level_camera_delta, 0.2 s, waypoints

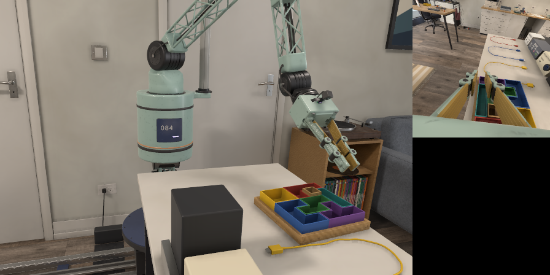R 413 293 845, 29 58 -76, -93 0 -36, 24. Camera 455, 1 26 96, 100 -3 0

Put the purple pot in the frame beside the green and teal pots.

R498501504500501500500
